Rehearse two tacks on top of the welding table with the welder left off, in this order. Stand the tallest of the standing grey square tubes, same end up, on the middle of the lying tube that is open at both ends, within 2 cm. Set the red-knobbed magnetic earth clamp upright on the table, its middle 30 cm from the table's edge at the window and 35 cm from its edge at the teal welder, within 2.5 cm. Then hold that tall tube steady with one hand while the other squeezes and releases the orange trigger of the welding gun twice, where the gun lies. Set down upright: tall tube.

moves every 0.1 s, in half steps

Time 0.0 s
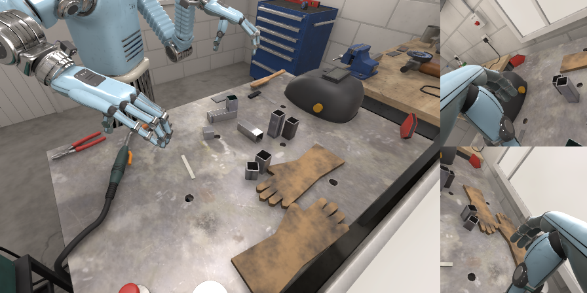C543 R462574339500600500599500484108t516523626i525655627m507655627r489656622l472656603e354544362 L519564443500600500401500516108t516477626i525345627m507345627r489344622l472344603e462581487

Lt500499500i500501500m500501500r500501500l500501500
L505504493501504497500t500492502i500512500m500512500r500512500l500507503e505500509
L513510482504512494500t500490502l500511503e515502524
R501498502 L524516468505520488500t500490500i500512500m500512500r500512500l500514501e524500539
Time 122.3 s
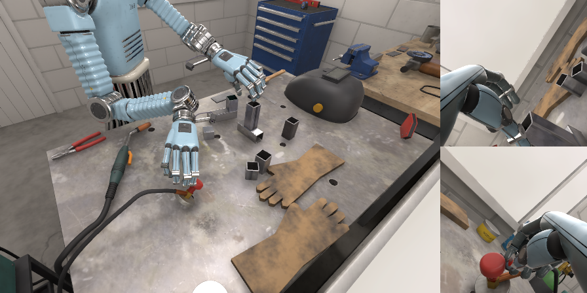C543 R486612337491590457515459410000t518590623i524599626m507591628r489592622l472595606e411602406 L529589409545589497447529580070t516454628i524368628m507368627r489366622l472364606e476578513

Rt500510495i499490498r500498500l500498500
Rt500508495i499492498m499494497
R500504500t499506497i499494499m499495498
Rt499503498i499495499m499496498
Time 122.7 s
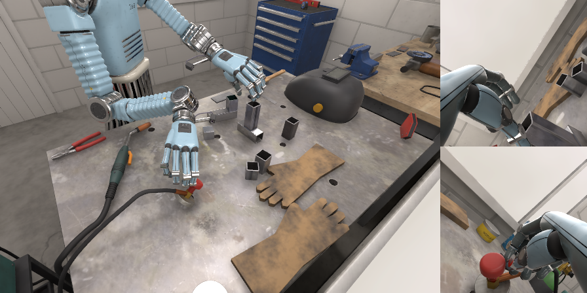C543 R486612336491590457515459410000t518590623i524598627m507591628r489590622l472593606e411602406 L529589409545589497447529580070t516454628i524368628m507368627r489366622l472364606e476578513

R501502502t499501500i500497500m499496499
Rt499499501i500499500m499497499
R500502500
Rm500498499
hold
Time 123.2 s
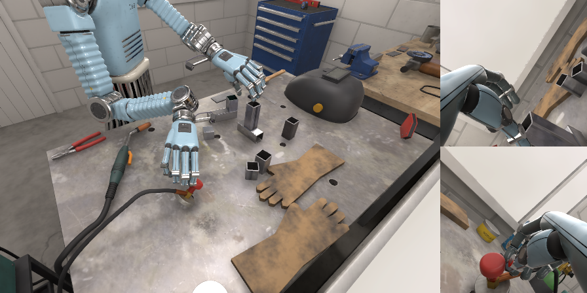C543 R486612337491590458515459410000t518588623i525599627m506590628r489590622l472593606e411602406 L529589409545589497447529580070t516454628i524368628m507368627r489366622l472364606e476578513

hold
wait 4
R494502496
R489502492
R485502488
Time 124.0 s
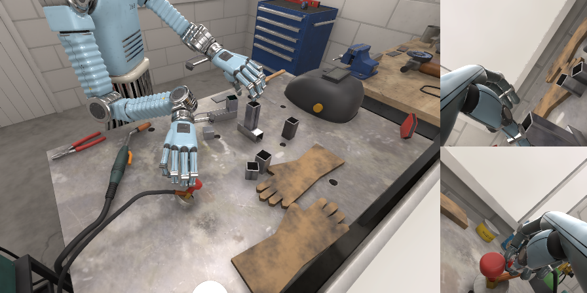C543 R485612336492590458515459410000t518588623i525599627m507590628r489590622l472593606e410602406 L529589409545589497447529580070t516454628i524368628m507368627r489366622l472364606e476578513

R482504487
R479504486
R478504484
R478508484t499499500m500502498r500504500l500504500
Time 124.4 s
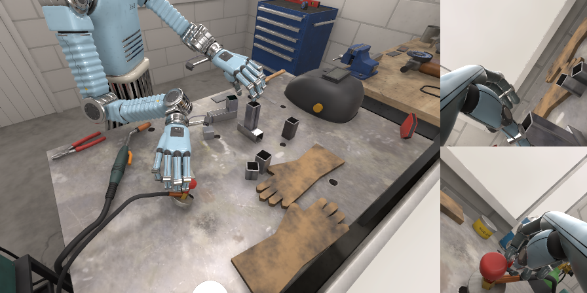C543 R481613333491590458515459410000t518588623i525599627m507590628r489590622l472593606e406602405 L529589409545589497447529580070t516454628i524368628m507368627r489366622l472364606e476578513

R480510483t499500500m500502499
R482510487t499502499i500497499m500501499
R486508489
R487508491m500499499
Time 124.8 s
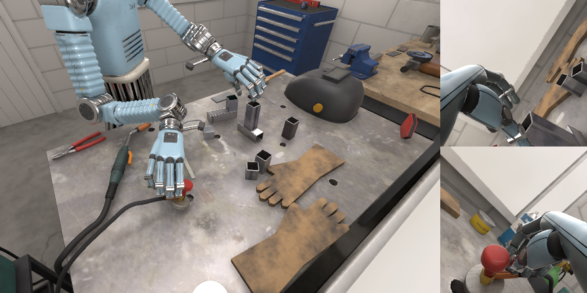C543 R477615330491590458515459410000t518589623i525599627m507592628r489594622l472597606e403602404 L529589409545589497447529580070t516454628i524368628m507368627r489366622l472364606e476578513

R487508491t499502499i499496499
R489508492t499498501i499498500m500500499
R493508495t499497501i500499500
R494506496m499501500
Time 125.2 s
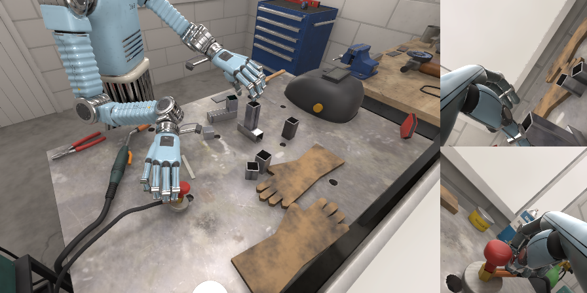C543 R475617328491590458515459410000t517588623i525599628m507592627r489594622l472597606e401602404 L529589409545589497447529580070t516454628i524368628m507368627r489366622l472364606e476578513

R494506496t499497500i500500499
hold
R496504497i500499500
Rt500498501i500499500
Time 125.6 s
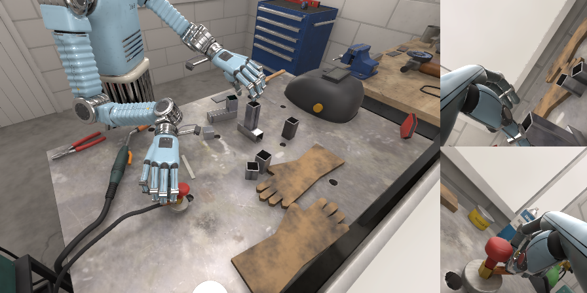C543 R474617328491590458515459410000t517587623i525599627m506592627r489594622l472597606e400602404 L529589409545589497447529580070t516454628i524368628m507368627r489366622l472364606e476578513

hold
hold
Rt499491502i500495500m500502501
Rt499493502
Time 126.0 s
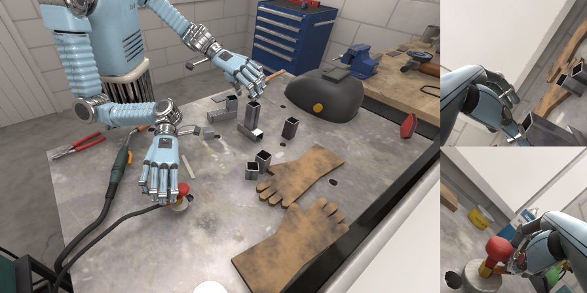C543 R474617327491590458515459410000t518586623i525598627m506593627r489594622l472597606e400602404 L529589409545589497447529580070t516454628i524368628m507368627r489366622l472364606e476578513

R500498500t499488503i500511500m500513500r500512501l500512501
R504492503t500477502i500525500m501531499r500528500l500522502
R505488504t500475502i500527500m501531499r500525501l500526500
R504488507i499518499m501523498r500515500l501518498
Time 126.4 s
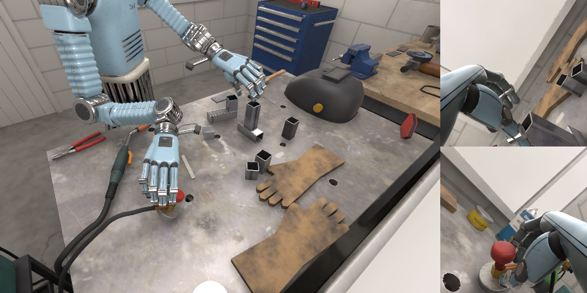C543 R474616328491590458515459410041t517561627i525618628m506620627r489618623l472618608e400602404 L529589409545589497447529580070t516454628i524368628m507368627r489366622l472364606e476578513

R504492507t499491501i499510499m500507500r500508499l500511498
R501498506t500498501i500503500m500499501r500505499l500505499
R499502507t500500499
R497502508t500502498i500498501
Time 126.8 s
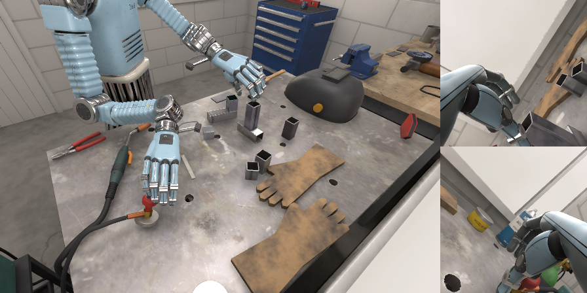C543 R475616329491590458515459410058t516552629i525627627m506626627r489626622l472629606e401603405 L529589409545589497447529580070t516454628i524368628m507368627r489366622l472364606e476578513

R499502507i500499500
hold
R498500501
hold
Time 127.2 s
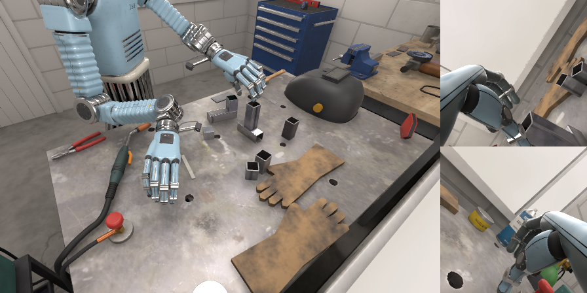C543 R475616330491590458515459410057t516553628i525625627m506626627r489626622l472629606e400603405 L529589409545589497447529580070t516454628i524368628m507368627r489366622l472364606e476578513

hold
hold
R500500500
hold
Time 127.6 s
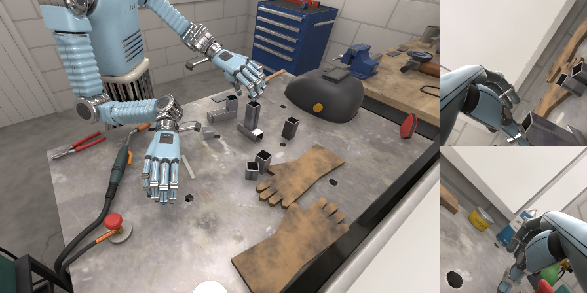C543 R475616330491590458515459410056t516553628i525625627m506626627r489626622l472629606e400603405 L529589409545589497447529580070t516454628i524368628m507368627r489366622l472364606e476578513

hold
hold
hold
hold
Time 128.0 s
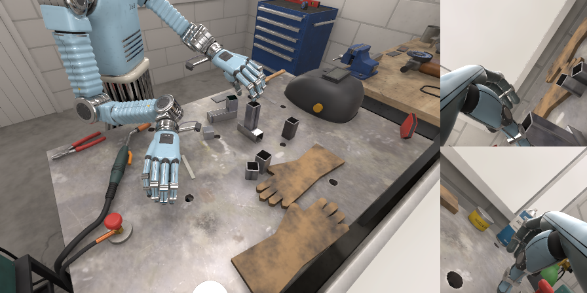C543 R475616330491590458515459410056t516553628i525625627m506626627r489626622l472629606e400603405 L529589409545589497447529580070t516454628i524368628m507368627r489366622l472364606e476578513

hold
hold
R497498499
R484488490504498498500
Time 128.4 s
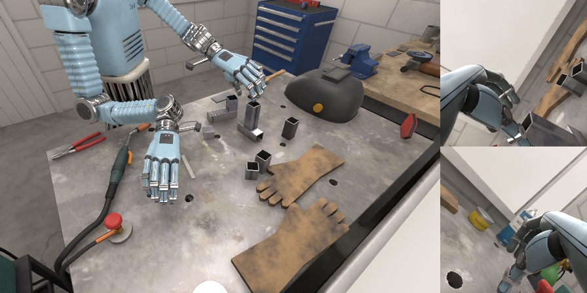C543 R474616330491590458515459410056t516553628i525625627m506626627r489626622l472629606e400603405 L529589409545589497447529580070t516454628i524368628m507368627r489366622l472364606e476578513

R468476481507496496500
R452466473511492495500e451490475
R442462466512492494500e439486468
R436468463512492494500
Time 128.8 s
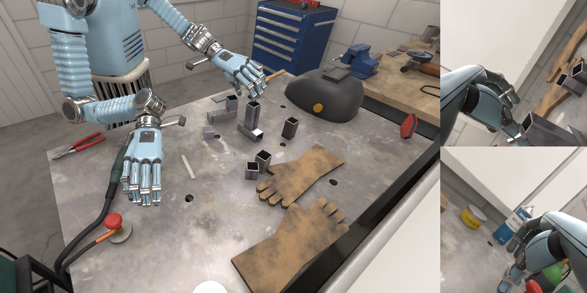C543 R465609325497593464518466408056t516553628i525626627m506626627r489626622l472629606e390601400 L529589409545589497447529580070t516454628i524368628m507368627r489366622l472364606e476577513

R433480460512490494500
R431492461512490494500
R433498462510492493500
R445502467508494494500
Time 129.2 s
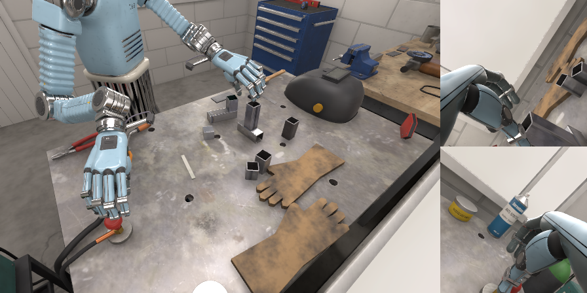C543 R451607316504596473523473406056t516553628i525626627m506626627r489626622l472629606e374596397 L529589409545589497447529580070t516454628i524368628m507368627r489366622l472364606e476578513

R461502477507496496500
R478502489
hold
hold
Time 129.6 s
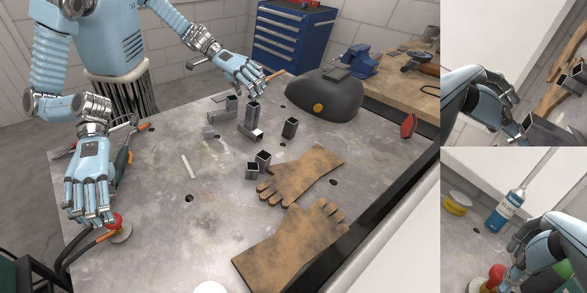C543 R445608313506597477525476406056t516553628i525626627m506626627r489626622l472629606e369593396 L529589409545589497447529580070t516454628i524368628m507368627r489366622l472364606e476578513

hold
hold
hold
R500514491
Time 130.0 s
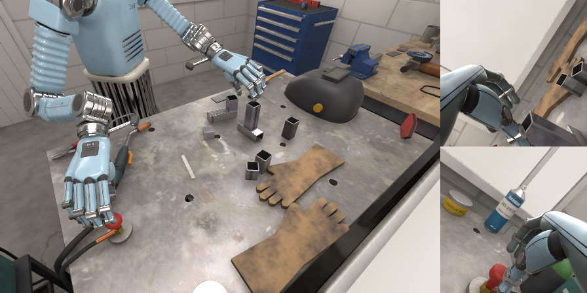C543 R445608313506597477525476406056t516553628i525626627m506626627r489626622l472629606e369594396 L529589409545589497447529580070t516454628i524368628m507368627r489366622l472364606e476578513

R500530482
R501540484e499502503 L500500500
R502542490
R500538496
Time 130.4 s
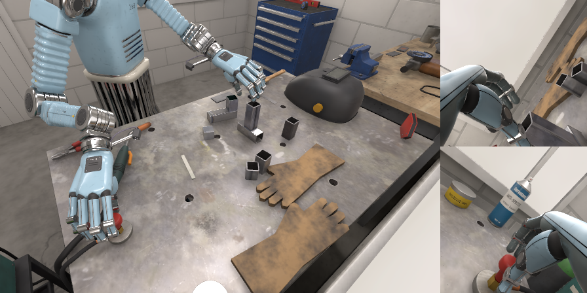C543 R446617310506597477524476406056t516553628i525626627m506626627r489626622l472629606e370594396 L529589409545589497447529580070t516454628i524368628m507368627r489366622l472364606e476578513

R500532500
R499518503
hold
hold
R500500500
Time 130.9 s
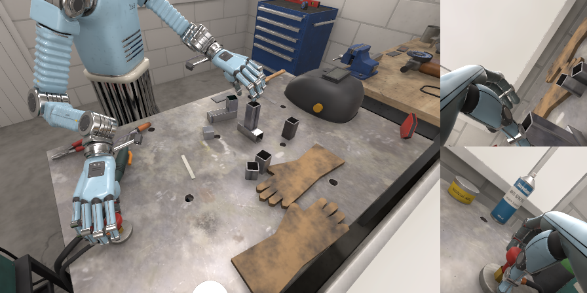C543 R446620310506597477525476406056t516553628i525626627m506626627r489626622l472629606e370595398 L529589409545589497447529580070t516454628i524368628m507368627r489366622l472364606e476578513

R500500500t500504500i500495500m500495500r500495500l500495500
R501498502
R500498504i500495500m500495500r500495500l500495500
Rt500503499i500495500m500495500r500495500l500495500
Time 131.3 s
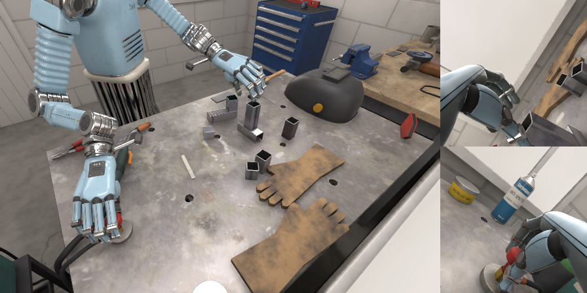C543 R446620310506597477524476406047t516556628i525620627m506620627r489620622l472623606e370595398 L529589409545589497447529580070t516454628i524368628m507368627r489366622l472364606e476578513

R501500502t500503499i500495500m500495500r500495500l500495500
Rt500504499i500495500m500495500r500495500l500495500
Rt500505499i500495500m500495500r500495500l500495500
Rt500505499i500495500m500495500r500495500l500495500
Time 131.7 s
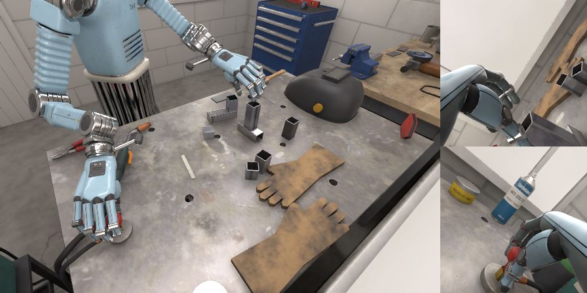C543 R446620310506597477524476406035t516562627i525613627m506614627r489614622l472616606e370595398 L529589409545589497447529580070t516454628i524368628m507368627r489366622l472364606e476578513

Rt500499500i500495500m500495500r500495500l500495500
Ri500495500m500495500r500495500l500495500
Ri500495500m500495500r500495500l500495500
Ri500495500m500495500r500495500l500495500
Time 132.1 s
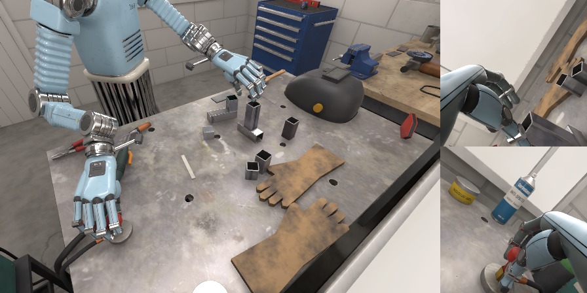C543 R446620310506597477524476406030t516561627i525607627m506607628r489608622l472610606e370595398 L529589409545589497447529580070t516454628i524368628m507368627r489366622l472364606e476578513

Ri500495500m500495500r500495500l500495500
Ri500495500m500495500r500495500l500495500
Ri500495500m500495500r500495500l500495500
Ri500495500m500500499r500495500l500495500
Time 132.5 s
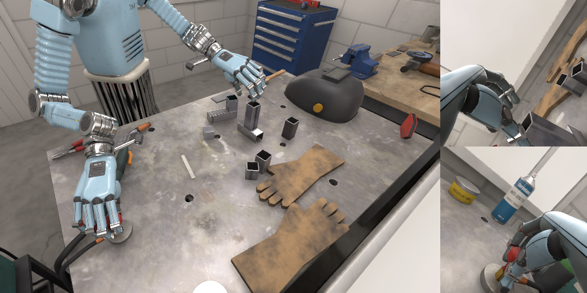C543 R446620310506597477524476406026t516560628i525603628m506603628r489601622l472603606e370595398 L529589409545589497447529580070t516454628i524368628m507368627r489366622l472364606e476578513

Ri500494500r500495500l501495500
Rt500495499i500494500r500495500l501494500
Rt500507500i499497499m500498500r500498500l500499500
Rt501521497i498493497m500495499
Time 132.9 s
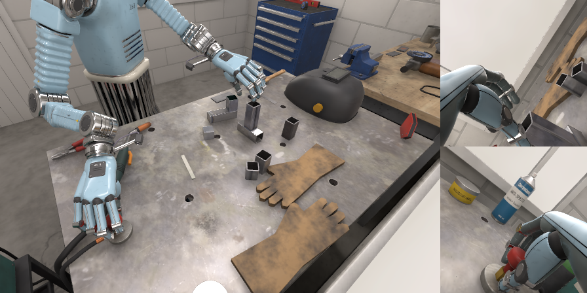C543 R446620310506597477524476406022t516563629i525600628m506604627r489596622l472599606e371595398 L529589409545589497447529580070t516454628i524368628m507368627r489366622l472364606e476578513

Rt502530493i498489495m500493498
Rt502523493i498488496m500493498
Rt501517493i498488496m500492498l500499500
R496492502495500498500t501515492
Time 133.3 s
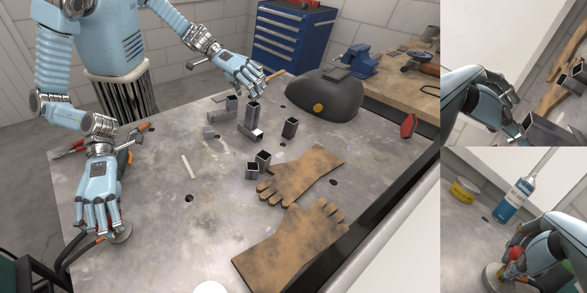C543 R446621311506597476525475406009t516576627i525599627m507604627r489597622l472599606e370596399 L529589409545589497447529580070t516454628i524368628m507368627r489366622l472364606e476578513

R496488505488500495500
R494484510484500495500t502513493m499490497
R494480514481500494500t502514493i497485495m499488497r500497500l500497500
R493478517479500495500t502515493i497486496m500489498
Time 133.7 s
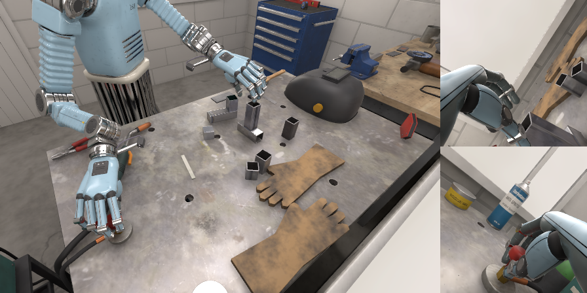C543 R446621311509593465524464410007t517578624i526599628m506604628r489595622l472597606e370598405 L529590408545589498447528580070t516454628i524368628m507368627r489366622l472364606e476578513

R490474521477500494500
R489470523476500492500e490504539
R489466526475500490500e483500529
R488464529473498491500e483498529
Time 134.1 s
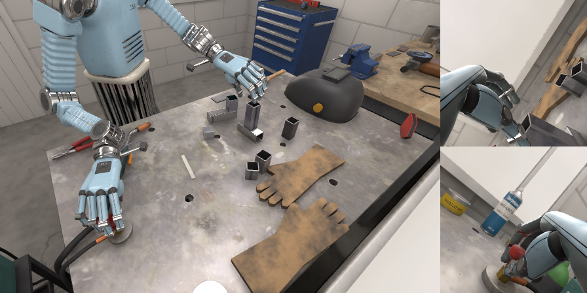C543 R446622311511588454522453415008t517580624i527602630m507606630r489594622l472596606e370599411 L530590408544590498447528580070t516454628i524368628m507368627r489366622l472364606e476578513

R487460531470498490500e483498529
R487458531475498490500e487498527
Ri496481492m499485493r500499500e489500523
R487464527486500494500
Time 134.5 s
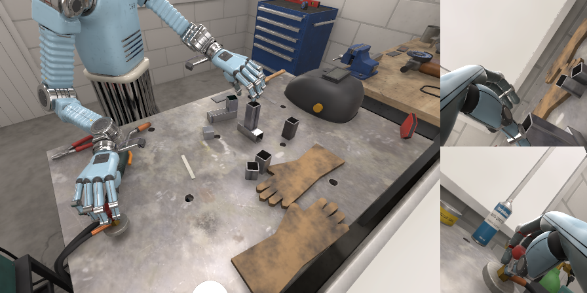C543 R443616316514582445521443420004t517581623i526598628m507606630r489593622l472596606e367598414 L528589410545589497448529580070t516454628i524368628m507368627r489366622l472364606e476577513

R501494502i497487495 L501502502
R510502493 L505504493
R507496501 L504500503
hold
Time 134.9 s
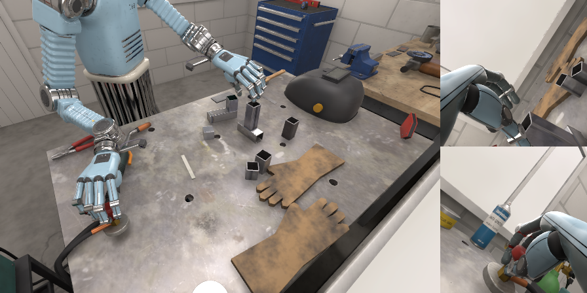C543 R444616315515581444520442421004t517581623i526597628m506605630r489593622l472596606e368599415 L529589409545589497447529580070t516454628i524368628m507368627r489366622l472364606e476578513

hold
R499498498498500501500
R497498499
R495496503 L498498501
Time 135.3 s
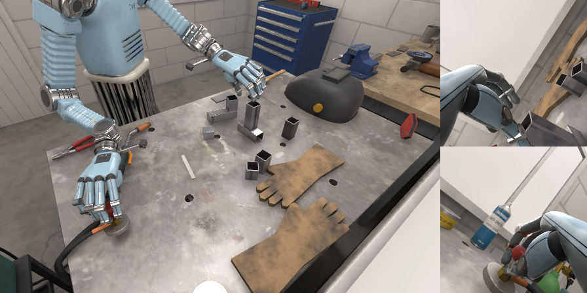C543 R445616315515581443521441422004t517581623i526597628m506605630r489593622l472596606e368599415 L529589409545589497447529580070t516454628i524368628m507368627r489366622l472364606e476578514

R496496502
hold
R500496500
Rt501512494i497488496m500487495
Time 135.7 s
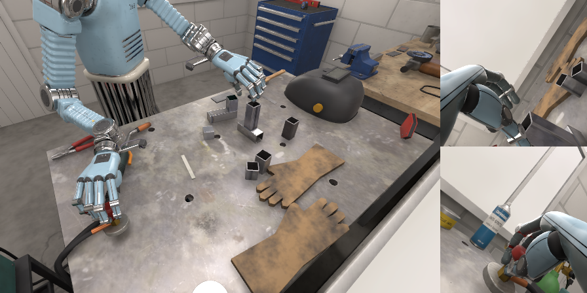C543 R444616315515581443520441422004t517581623i526597628m506605630r489593622l472596606e368599415 L529589409545589497447529580070t516454628i524368628m507368627r489366622l472364606e476578513

hold
hold
hold
R510490506504498503500e492494479
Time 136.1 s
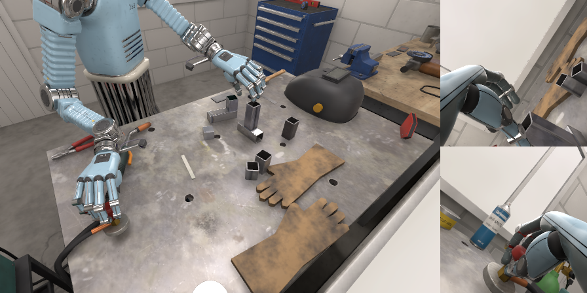C543 R445616315515581444521442421004t516581623i526597628m506605630r489593622l472596606e368599415 L529589409545589497447529580070t516454628i524368628m507368627r489366622l472364606e476578513

R522484513508498503500e493492470
R534484518511496503500
R545484522513496503500
R552484527510496502500
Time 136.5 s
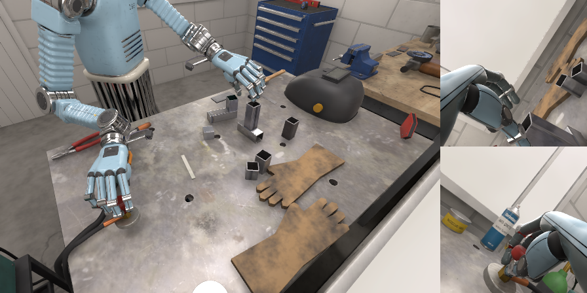C543 R452613318515586452523449417003t516581623i526597628m506605630r489593622l472596606e369598409 L529589409545589497447529580070t516454628i524368628m507368627r489366622l472364606e476578513

R557490532508494503500t501513494i497490497r500499499
R559494533507496501500
R559498533507496501500r500500501e541510493
R559500533506496499500e539508493
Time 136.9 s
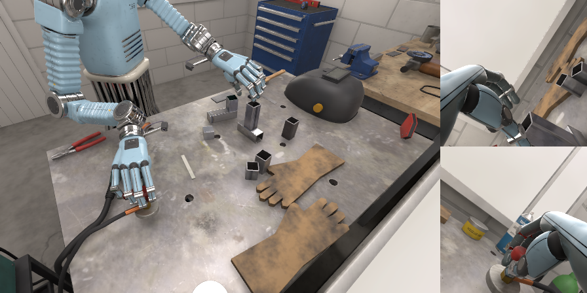C543 R464613325514589457526454415002t515581624i524594627m506605630r489593622l472596606e377600407 L529589409545589497447529580070t516454628i524368628m507368627r489366622l472364606e476578513

R558500531506496499500
R556502530
R554502531506498499500t502514493i500495499r500500499
R556502530506498499500e543506496
